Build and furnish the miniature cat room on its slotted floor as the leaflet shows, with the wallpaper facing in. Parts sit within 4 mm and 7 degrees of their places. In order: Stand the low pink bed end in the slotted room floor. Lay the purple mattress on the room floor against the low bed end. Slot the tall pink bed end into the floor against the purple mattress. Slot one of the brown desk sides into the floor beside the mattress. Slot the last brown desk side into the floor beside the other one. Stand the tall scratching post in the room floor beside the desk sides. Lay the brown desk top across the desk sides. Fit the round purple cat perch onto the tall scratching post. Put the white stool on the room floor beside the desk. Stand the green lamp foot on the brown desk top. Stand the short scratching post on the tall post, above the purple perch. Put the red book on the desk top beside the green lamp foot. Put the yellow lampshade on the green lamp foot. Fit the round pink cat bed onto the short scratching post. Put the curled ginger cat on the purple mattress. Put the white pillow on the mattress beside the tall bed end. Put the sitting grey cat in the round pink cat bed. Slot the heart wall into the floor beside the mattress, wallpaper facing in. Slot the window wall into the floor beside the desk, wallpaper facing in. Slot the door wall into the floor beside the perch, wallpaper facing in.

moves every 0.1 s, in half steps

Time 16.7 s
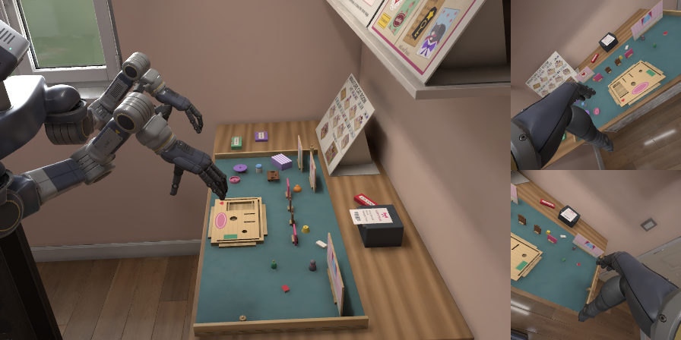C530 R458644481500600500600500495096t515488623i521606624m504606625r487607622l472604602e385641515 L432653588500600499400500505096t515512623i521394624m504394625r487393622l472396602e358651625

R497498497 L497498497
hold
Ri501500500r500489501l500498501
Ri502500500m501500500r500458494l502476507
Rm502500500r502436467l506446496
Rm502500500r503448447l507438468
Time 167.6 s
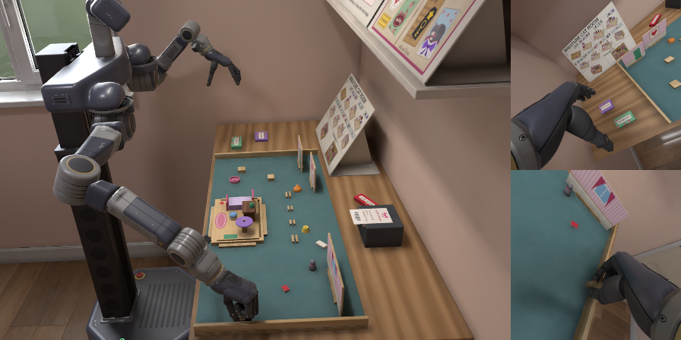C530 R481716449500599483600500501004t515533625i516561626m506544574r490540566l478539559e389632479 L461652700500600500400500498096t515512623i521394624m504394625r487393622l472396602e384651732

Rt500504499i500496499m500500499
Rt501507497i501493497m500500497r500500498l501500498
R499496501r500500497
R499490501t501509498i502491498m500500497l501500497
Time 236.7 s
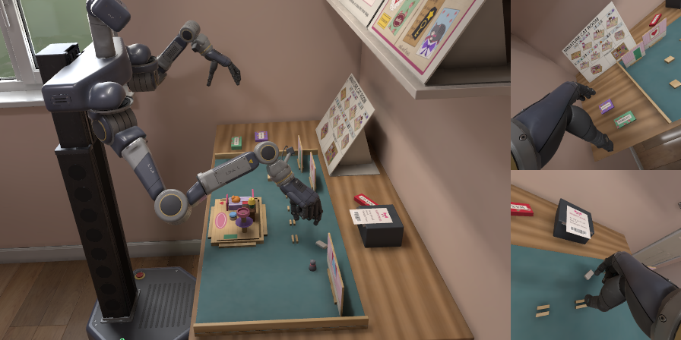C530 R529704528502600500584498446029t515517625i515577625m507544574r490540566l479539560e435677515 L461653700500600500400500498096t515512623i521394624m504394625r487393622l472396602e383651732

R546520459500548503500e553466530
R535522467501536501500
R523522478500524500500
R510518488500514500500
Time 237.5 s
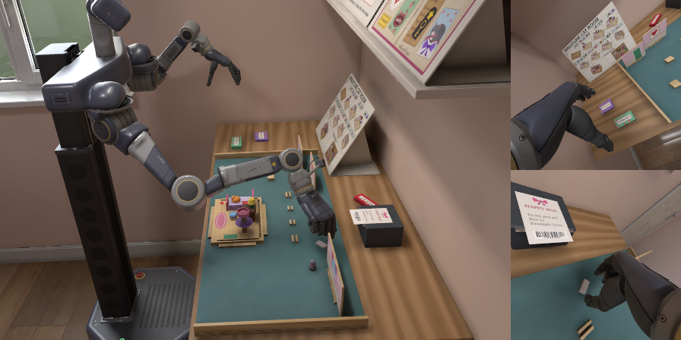C530 R538710521500600500564500423029t515517625i515577625m507544574r490540566l479539560e445671521 L461653700500600500400500498096t515512623i521394624m504394625r487393622l472396602e383651732

hold
hold
R499508501
R500520503500498500500
R500530503
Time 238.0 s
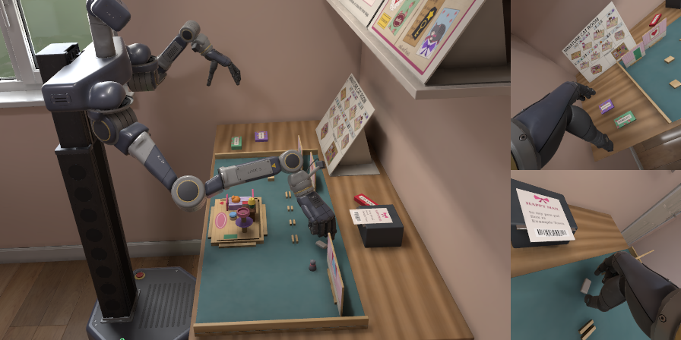C530 R538713521500600500565500424029t515517625i515577625m507544574r490540566l479539560e444672521 L461653700500600500400500498096t515512623i521394624m504394625r487393622l472396602e383651732

R500532500
R499526499
R497518500
R497508500
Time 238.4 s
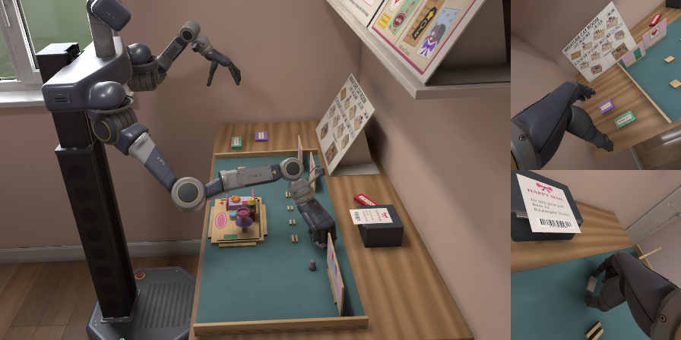C530 R538718521500600500565500424029t515517625i515577625m507544574r490540566l479539560e444674522 L461653700500600500400500498096t515512623i521394624m504394625r487393622l472396602e383651732

R499502499
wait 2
Rt500504500i500496500
Rt500505500i500495500
hold
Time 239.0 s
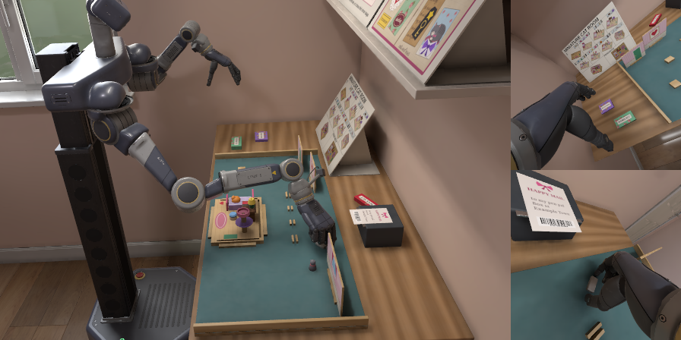C530 R538719521500600500565500424026t515519625i515575625m507544574r490540566l479539560e444674523 L461653700500600500400500498096t515512623i521394624m504394625r487393622l472396602e383651732

Rt500505500i500494500
Rt500505500i500494500
Rt500505500i500494500
Rt500505500i500494500
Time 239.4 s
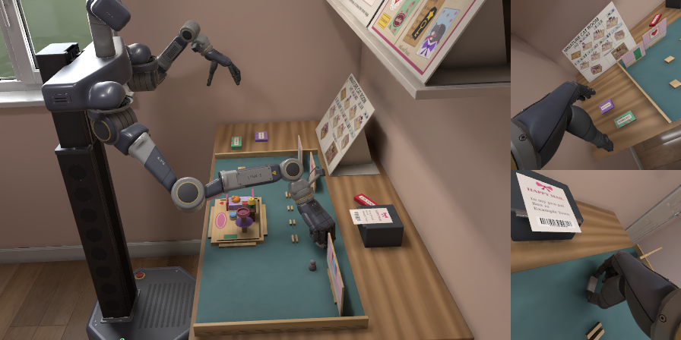C530 R538719521500600500565500424018t515524625i514571626m507543574r490540566l479539560e444674523 L461653700500600499400500498096t515512623i521394624m504394625r487393622l472396602e383651732

Rt501502499i501496499
Rt501506498i502492498m500500498r500500498l500500498
Rm500500497r500500497l500500497
R497500500t500507499i501493499m500500497
